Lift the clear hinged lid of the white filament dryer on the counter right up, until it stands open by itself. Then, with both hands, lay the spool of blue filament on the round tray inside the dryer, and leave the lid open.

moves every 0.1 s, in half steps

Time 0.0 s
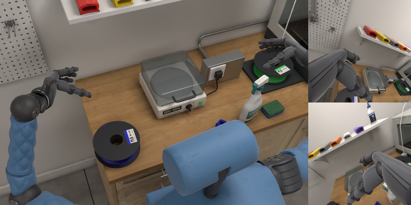C550 R599688463412548508512505599096t517487622i529606624m506607625r482607621e661736413 L445689430577550540549493413096t517513622i529394624m506393625r482393621e409733354

R499498497 L499498497
R499502497 L499502497
R499514497e504514497 L499514497e497516501
R500530500e506528497 L498530499e495532502
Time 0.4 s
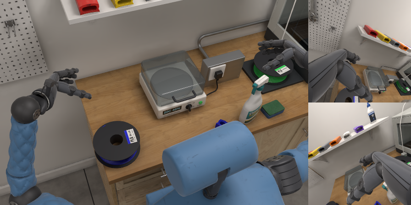C550 R598691463413548508512505599096t517487622i529606624m506607625r482607621e661738413 L445692430577550540549493413096t517513622i529394624m506393625r482393621e408734353

R500542500e504540500 L500544500e495542502
R498550499e498552503 L500550500e492548498
R499552497e495554504 L501552498e492550498
R500542496e499546506 L499544497e494544503
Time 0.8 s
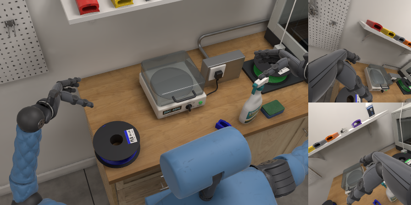C550 R598702464412548508512505599096t517487622i529606624m506607625r482607621e661749414 L445703431577550540549493413096t517513622i529394624m506393625r482393621e407745353

R500538496e499540506 L500538496e494542506
R499538497e499540506 L500538496e494540506
R499538497e499540506 L500538496e494540503
R500536496e499538506 L500536496e492538502
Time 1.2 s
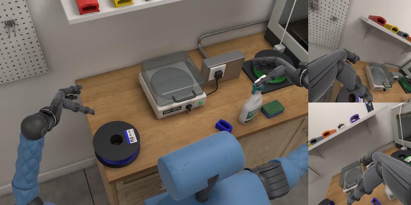C550 R598711464413548508512505599096t517487622i529606624m506607625r482607621e660758415 L445712431577550540549493413096t517513622i529394624m506393625r482393621e405754353

R503532495e502536505 L500532496e493534505
R503522495e504524505 L500522496e492528510
R501508494e503510502 L501506494e494512506
Le497500501
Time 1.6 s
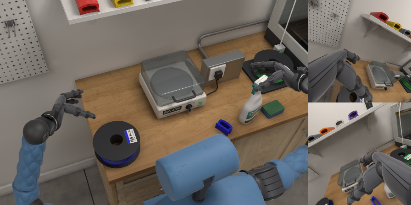C550 R598715464412548508512505599096t517487622i529606624m506607625r482607621e661764416 L445716430577550540549493413096t517513622i529394624m506393625r482393621e403760354

R501496494 L501496494
hold
hold
R495510497506498497500t500501501i500499501m500498500r500498500
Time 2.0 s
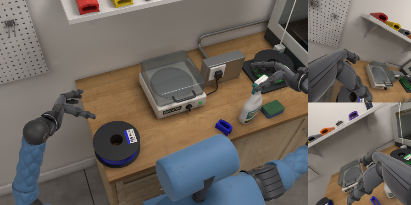C550 R598715463413548508512505599096t517487622i529606624m506607625r482607621e661764416 L445716430577550540549493413096t517513622i529394624m506393625r482393621e403759354

R491520495516496493500t500507502i499493501m500493500r501493500
R488528498522494489500t500511501i499489501m500488500r501488500
R482534499525492489500t500514501i499486500m500488500r501489500
R477538501527492485500t500512500i499488500m500488500r501489500
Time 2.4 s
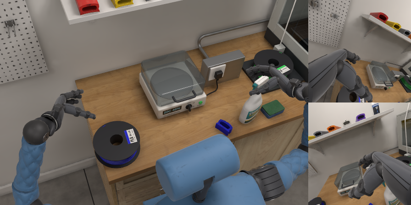C550 R595723463416553513506487599075t517501624i528591625m506594625r483594621e657773417 L445716430577550540549493413096t517513622i529394624m506393625r482393621e403759354

R472540505529492484500t500512500i499488500m500488500r501488500
R467540509529492484500t500513500i499487500m500488500r501488500
R462542515529492482500t500512500i499490500m500488500r501488500
R456542521530494480500i500497500m500498500r501494500
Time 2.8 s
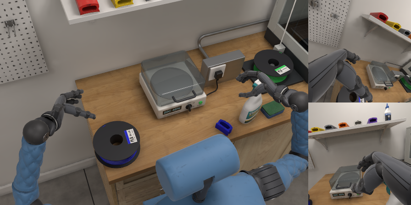C550 R588733467423561521497465594046t517515624i526577625m506579625r485579621e651784417 L445716430577550540549493413096t517513622i529394623m506393625r482393621e403759354

R450542525530494480500t500499500i500499500m500499500r500499500
R442542530528496479500t500501500i500499500m500497500r500498500
R437542536526498478500t500510498i499493499m500495499
R429544536525500475500t500501500i500499500m500498500
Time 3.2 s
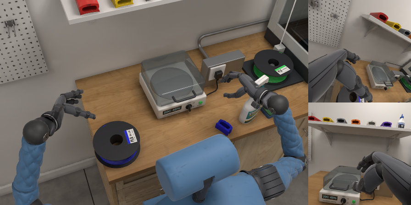C550 R575743475434567532487447584038t517521623i526574624m506576624r485577621e647789417 L445716430577550540549493413096t517513622i529394624m506393625r482393621e403759354

R425544536524502474500t500507499i500496499m500497499e476504523
R421544531522506473500t500496501i500502501m500500501e464502535
R418548528520508472500e454504541
R421550518517510470500m500501500e443510541
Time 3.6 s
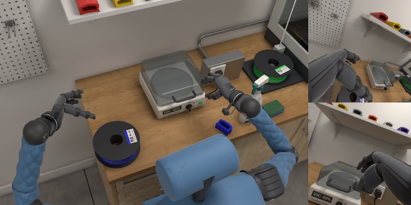C550 R557754483451574546478439576041t517518624i526575625m506576625r485576621e641789423 L445717430577550540549493413096t517513622i529394624m506393625r482393621e403759354

R426550509512512470500i500501500
R435546498510512474500
R446544490509512475500
R458538486507512479500
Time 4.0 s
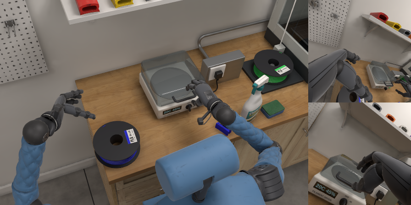C550 R544765483471578555472438573042t517517624i526576625m506576624r485576621e627792430 L445717430577550540549493413096t517513622i529394624m506393625r482393621e403759354

R469530485505510482500
R485516489
R496504495
hold
R503498499500500500500
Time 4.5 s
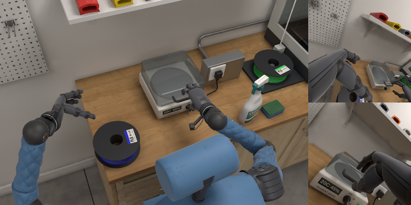C550 R541768481477579557471438573042t517517624i526576625m506576624r485576621e621794432 L445716430577550540549493413096t517513622i529394624m506393625r482393621e403759354

R502500501t500504500i500496500m500498501r500497500
R500512509t500506500i499494500m500496501r500495500
R497524517i499494500m500495500r500495500
R495528520t500505500i499494500m500494500r500494500
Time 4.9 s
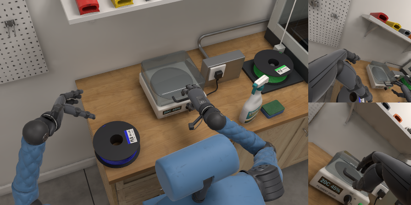C550 R541771483478579557471438573033t517522624i526571625m506573625r485572621e622796430 L445716430577550540549493413096t517513622i529394623m506393625r482393621e403759354

R495528520500500500500t500505500i499494500m500494500r500495500
R496526519t500505500i499494500m500495500r500494500
R498520515t500505500i499494500m500494500r500494500
R501510507t500505500i499494500m500494500r501494500
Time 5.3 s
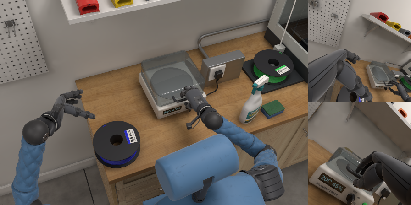C550 R540777488478579557471439573020t517528624i525563625m506566625r486565621e622798428 L445717430577550540549493413096t517513622i529394624m506393625r482393621e403759354

Rt500505500i499493500m500494500r501494500
Rt500505500i499493500m500494500r501494500
Rt500505499i500498499m500494499r501494500
R501498498t500506500m500496500r500500499
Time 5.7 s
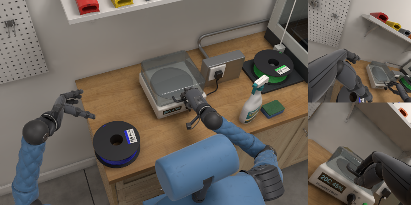C550 R540778488478579557471438573008t517534624i524558626m506559625r486559622e622798428 L445716430577550540549493413096t517513622i529394623m506393625r482393621e403759354

Rm500500499
Rt500504499i499494499m500498499r500497499
R502496497t501508497i499490498m500496498r500498499
R500484500502500501500t501511495i499488496m500494497r500497499
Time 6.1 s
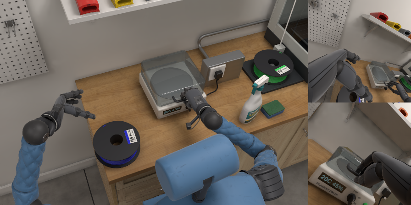C550 R540778488478579557471439573006t517536624i524558625m506559625r486559621e622798428 L445717430577550540549493413096t517513622i529394624m506393625r482393621e403759354

R499470502503500502500m500495498r500497499
R500454504505500503500t502514495i499491497m500495498r500499500
R498444508505500503500r500499500e485476526
R494434515508500502500e480470532
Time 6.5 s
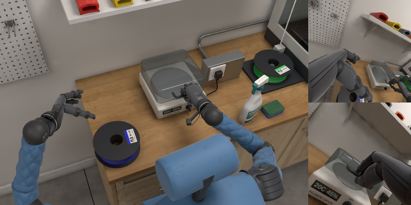C550 R539770490477577559472436572005t517535623i524556625m506557625r486559621e620795432 L445716430577550540549493413096t517513622i529394623m506393625r482393621e403759354

R493428521510500503500e474470534
R489422528509500505500e470468534
R487420536510500506500e465464533
R485420540511500504500e466462532
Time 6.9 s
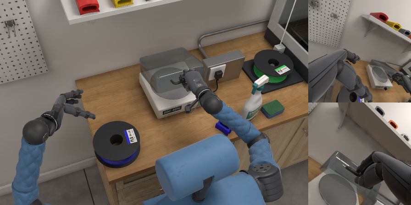C550 R536754497474572564474431567003t517536623i524555625m506556624r486558621e614787439 L445716430577550540549493413096t517513622i529394624m506393625r482393621e403759354

R484424546511500504500
R481428551511500504500
R479432555511500504500m500497499r500498499
R479438559511500504500
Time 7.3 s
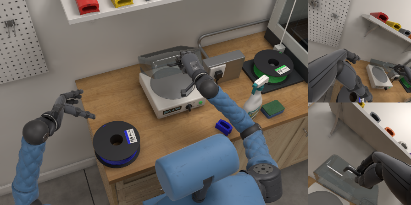C550 R531739509473566570475425562001t517537623i524554625m506556624r486558621e606779445 L445717430577550540549493413096t517513622i529394624m506393625r482393621e403759354

R477442563511500504500
R475446566513500505500
R475452569512500507500
R475458569510500506500
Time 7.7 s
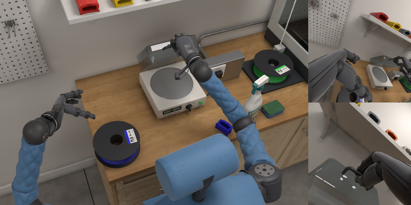C550 R525727524471560574478420556000t517538622i524554625m506555624r486558621e597771449 L445717430577550540549493413096t517513622i529394623m506393625r482393621e403759354

R475464566511500504500e461462513
R478470561511500504500e465466510
R480476556510500503500e465470506
R484482546508500502500e467474502
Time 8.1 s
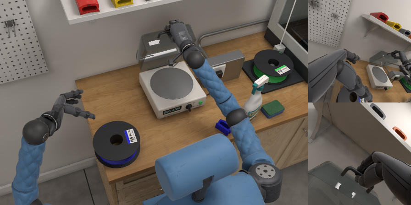C550 R520722539470555578480416551000t517539622i524553624m506554624r487557620e589764451 L445717430577550540549493413096t517513622i529394624m506393625r482393621e403759354

R488486534507500504500e472478501
R495490518
hold
hold
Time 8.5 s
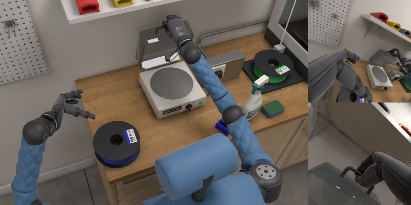C550 R518721545469552579481415548000t517539622i524553624m506553623r487557620e586761451 L445717430577550540549493413096t517513622i529394624m506393625r482393621e403759354

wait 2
R503492495
R504490493
R507488492t501509497m500499499
hold
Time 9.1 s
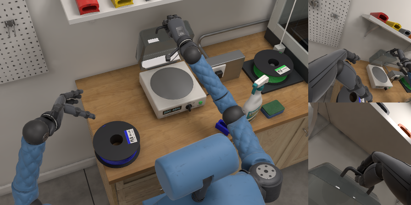C550 R518720544469552580481415548000t517539622i524553624m506553623r487557620e586761451 L445717430577550540549493413096t517513622i529394623m506393625r482393621e403759354

hold
hold
R503494495t500505499i500497499 L508510511502496508500t500496501i500504501m500505500r500505500
Rt500501500i500499500 L516524525505494516500t500490502i499510501m500511500r501511500
R504492493t500499500i500501500m500501500r500501500 L521532532506492522500t500490501i499511501m500512500r501512500
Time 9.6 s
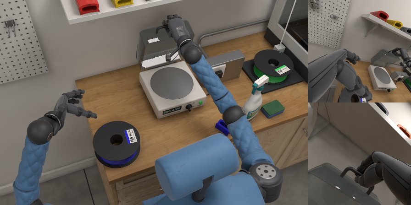C550 R518720544469552580481414548000t517537623i524553624m506553623r487557620e586761451 L446720433573554542552497414093t517508623i529399625m506398625r483399621e404760354

R505492491t500500499i500502500m500502500r500502500 L520538534510490524500t500488500i499512500m500512500r501512500
R510486478t500501499i500503500m500503500r500503500 L520544534512490527500t500489500i499511500m500512500r501512500
R516482463t500502499i500503500m500503500r500504500 L516546532513492530500t500488500i499511500m500512500r501511500
R519486449t500497499i501511500m500509501r499508500 L512548527515492531500t500490500i500505500m500503500r501506500
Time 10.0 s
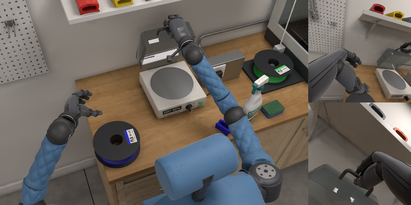C550 R519718540469551580481414548009t517530624i524556624m506556623r486560620e588762451 L449730442558563552556515419063t517494624i527415625m506414625r484414621e405764356

R521498441t501489499i501516500m500514501r499510501 L509548521516492532500t500498500i500501500m500501500r500501500
R522520437498500499500t501482499i502519500m500517501r499516501 L505548516516494532500t500496500i500503500m500502500r500502500
R521542438497502498500t500482500i502518500m500518500 L499548513517496530500t501485498i499510499m500507499
R515560449t499490500m500513500r499512500 L496548507517498530500t500499500i500501500m500501500
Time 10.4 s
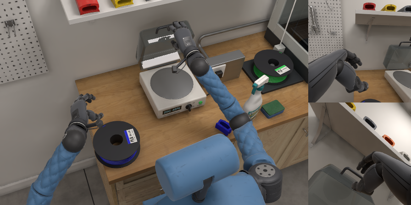C550 R524721527469551580481414548044t517515623i526576624m506575624r485575621e595771449 L449741447539568562553539425049t517485623i527420625m506418624r484417621e406770352

R512570463497500498500e530552480 L493548501517500530500i500498500m500500501
R503576486e522546480 L490546494517500530500m500498500
R497572510e507538483 L487544490517502530500
R485544540m500500501e484512496 L483544486516506532500
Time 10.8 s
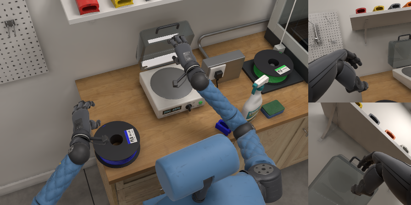C550 R525737523469553579481415549055t516511623i527582624m506582624r484582621e600781445 L446752446523566571541560431053t517488624i527418625m506418624r484418621e405777341

R475510562e465480510 L480542482515508531500
R472490571e456462517 L479540477516508529500
R473486572 L480540475516510529500
R476490567 L481538473516512529500
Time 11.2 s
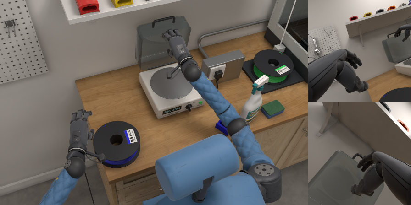C550 R519738538469553579481415549054t516511623i527582624m506582625r484582621e591775448 L441761442513562578520575437054t517488624i527418625m506417624r484418621e404778325

R479494559 L481534473513514530500
R483496548 L483532472511514529500
R486498538 L487530474512516527500
R491500529 L489528478511518529500
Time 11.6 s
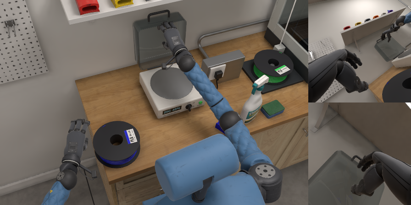C550 R514737550469553579480415549054t516511623i527582624m506582625r484582621e583767449 L437769437509556582496583444054t517488624i527418625m506417624r484418621e404776312

R495498520 L491526479511518529500
R499496511 L496524482511516529500
R502498501 L501522487509516528500
L505518491509516525500
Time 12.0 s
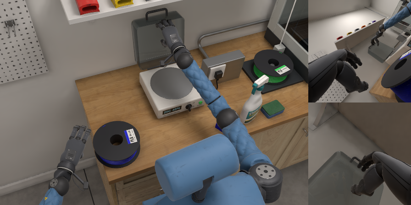C550 R513738553469553579480415549054t516511623i527582624m506582625r484582621e580764450 L435775434508551586470583453054t517488624i527418625m506417624r484418621e406776307

L506516494507514524500
L509512496506512522500
L508506498505510516500
L505502498502506508500
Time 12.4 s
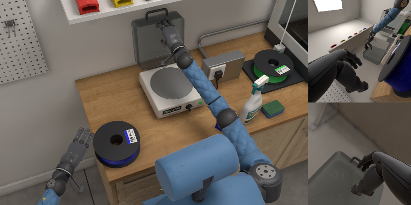C550 R513738553469553579481415549054t516511623i527582624m506582625r484582621e580765450 L437778433508548587453579461054t517488624i527418625m506417624r484418621e406776307

hold
hold
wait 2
L505496496
R503498499 L505494496
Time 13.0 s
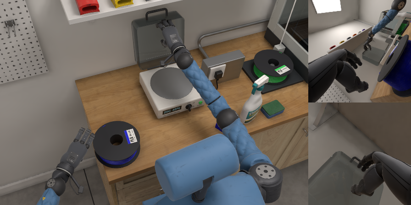C550 R513738553469553579481415549054t516511623i527582624m506582625r484582621e580765450 L437778433508548587452579462054t517488624i527418625m506417624r484418621e406776307

L505494496
hold
hold
R501504478501494498500
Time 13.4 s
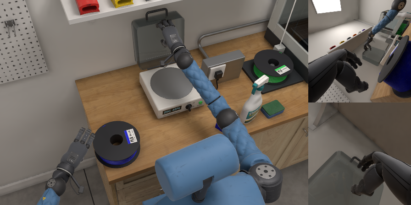C550 R513738553469553579480415549054t516511623i527582624m506582625r484582621e580764450 L437778433508548587452579462054t517488624i527418625m506417624r484418621e406775307

R501512457501486494500
R500522443503480490500
R498526430506476490500
R493532418506474490500e568532492
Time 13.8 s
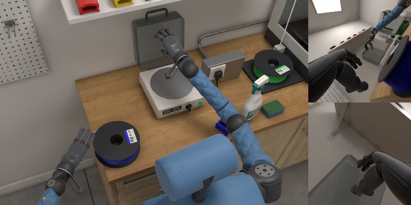C550 R512743539461553575467416542054t516511623i527582624m506582625r484582621e591772449 L437778433508548587452579462054t517488624i527418625m506417624r484418621e406775307

R491534410508474490500e566530489
R492536408508476493500e556536481
R491538406510478494500e548542476
R489538405512482495500e536548472
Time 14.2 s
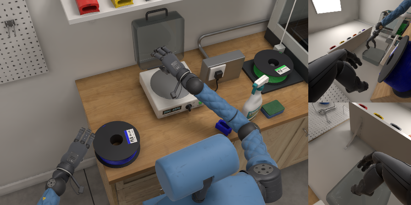C550 R509752519452550572456415529054t516511623i527582624m506582625r484582621e604780445 L437778433508548587452579462054t517488624i527418625m506417624r484418621e406775307

R486538405513486498500e525552468 L501498498
R486536405514490499500
R486536405514494499500
R484536406514496499500
